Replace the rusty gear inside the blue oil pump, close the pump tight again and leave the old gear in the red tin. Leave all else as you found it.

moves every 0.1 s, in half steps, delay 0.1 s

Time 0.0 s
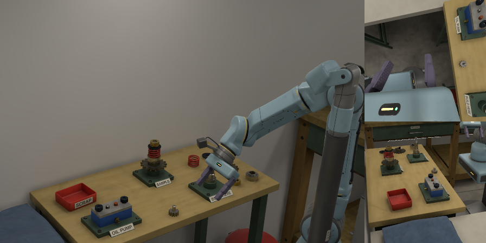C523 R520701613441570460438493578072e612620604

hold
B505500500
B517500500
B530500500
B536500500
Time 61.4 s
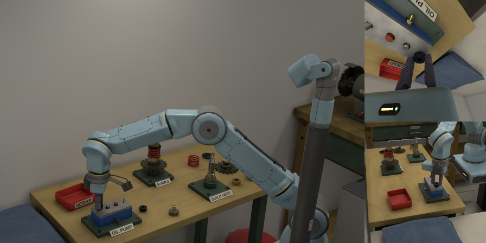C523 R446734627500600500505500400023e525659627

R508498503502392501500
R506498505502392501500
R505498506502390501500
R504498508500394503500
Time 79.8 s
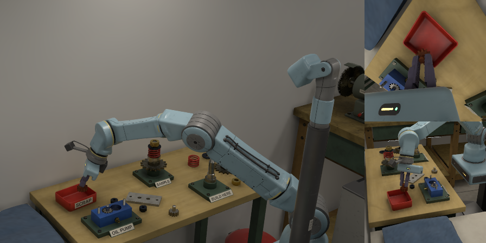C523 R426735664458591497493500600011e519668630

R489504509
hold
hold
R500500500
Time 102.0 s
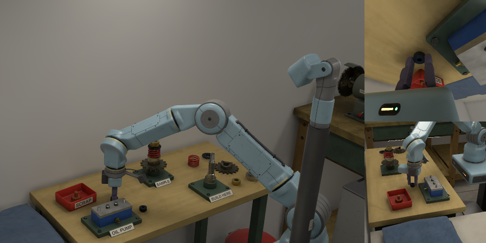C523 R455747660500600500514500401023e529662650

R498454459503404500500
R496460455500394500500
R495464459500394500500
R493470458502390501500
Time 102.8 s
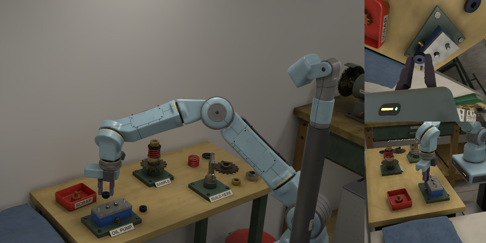C523 R452731643500600500600500506023e531658648

R485490459500394500500e486518499
R486496468500414500500e485516497
R487500473502434501500
R492504484500460500500
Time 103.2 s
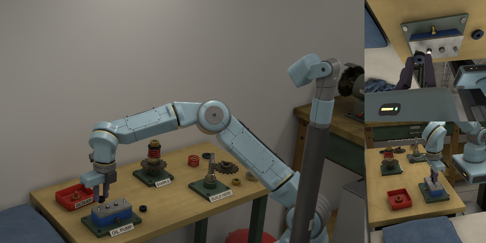C523 R449730635500600500569500572023e528662648

R496504492500482500500
hold
hold
hold
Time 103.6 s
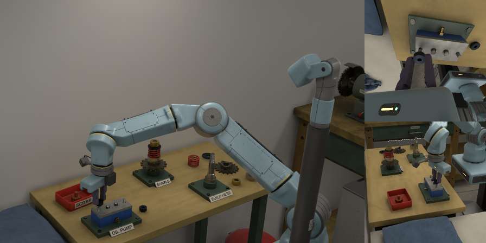C523 R448730632500600500554500584023e527663647

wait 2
R500502500
R499506502
R499512502
R499516502
R500516500
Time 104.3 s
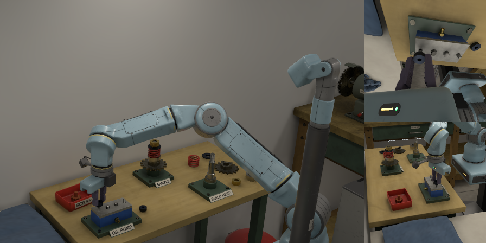C523 R447732633500600500554500584023e526664647

R500514500
hold
hold
R504504498500540500500e502488484
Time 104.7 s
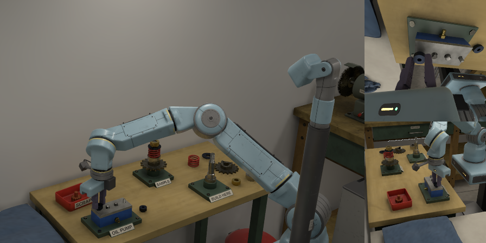C523 R447734632500600500554500584023e526664647

R506504495498582499500
R506504492498598499500
R506502492498602499500
R504502491498602499500
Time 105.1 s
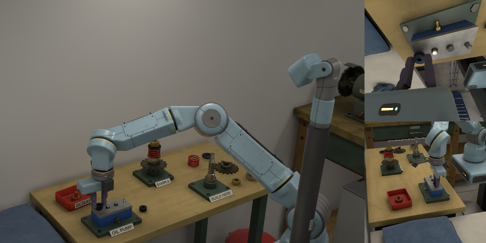C523 R448734631500600500587500550023e526662644

R501502491498602499500
R500502490500602500500
R497502490500602500500
R494502491498606499500
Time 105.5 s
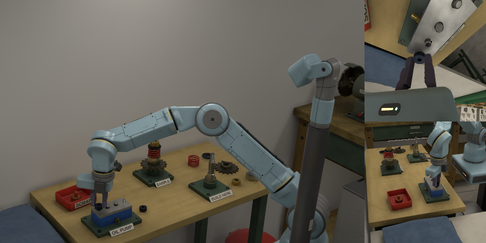C523 R449734629500600500597500476023e527659639

R493502493498606499500
R492502494498604499500
R491502496498610499500
R490502497498610499500
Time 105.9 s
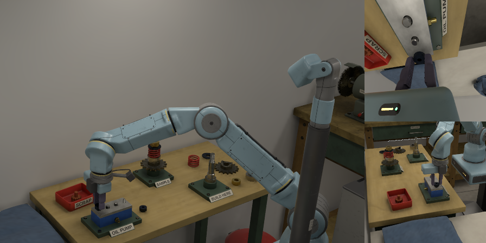C523 R447734627500600500551500414023e526658632

R488502499498608499500
R489502502497610500500
R489502505497612500500
R490502507497616500500
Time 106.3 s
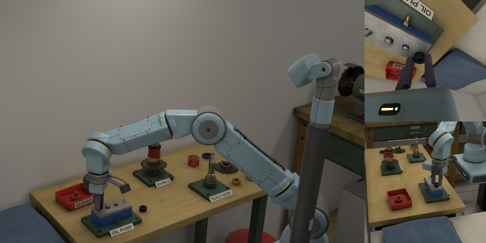C523 R445734627500600501472500404023e524659626

R491502509497612500500
R493502510496614499500
R496502512497612500500
R499502512498616499500
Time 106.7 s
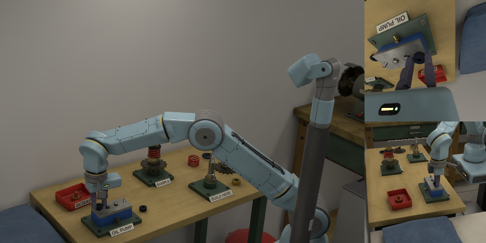C523 R443734628500600500409500458023e522661621

R501502513498612499500
R503502512498614499500
R505502511498616499500
R509502509498614499500
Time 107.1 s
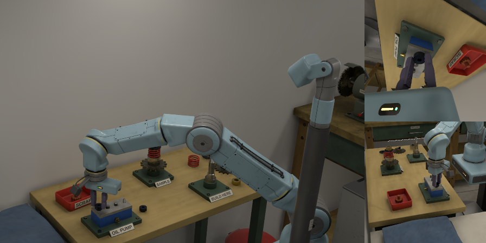C523 R443734631500600500409500542023e521661616

R510502507498612499500
R511502505498614499500
R510502503498614499500
R512502501497614498500
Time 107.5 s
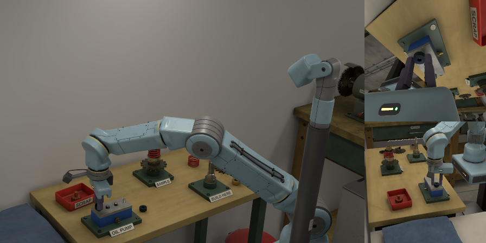C523 R445734632500600501471499596023e521661610

R511502498498614499500
R510502497498592499514
R506502499500546500500
R500502503500498500500e499504494
